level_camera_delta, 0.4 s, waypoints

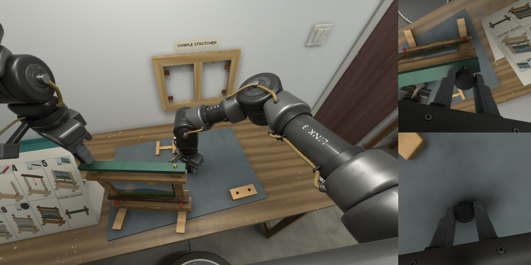R -41 669 379, 0 100 0, -85 0 53, 28. L -283 351 235, 0 100 0, -89 0 45, 27. Base. Camera 697, 0 75 66, 100 0 0

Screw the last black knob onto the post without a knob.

R500500500500500500496 L500501498500482500496 B500500500
